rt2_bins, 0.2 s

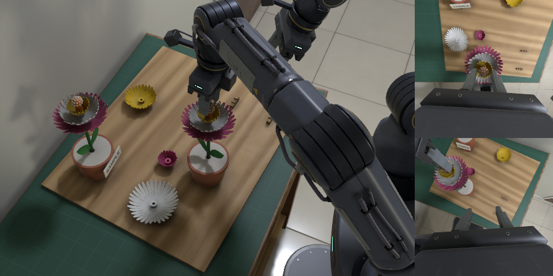R 389 -208 292, 41 11 -91, 25 -97 0, 54. L 490 -79 279, 8 -2 -100, -27 -96 0, 34. Base. Camera 333 591 1087, 14 -58 -80, -97 -23 0

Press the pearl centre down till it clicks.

0 128 128 128 128 128 128 129 128 129 132 129 135 128 177 128 128 128
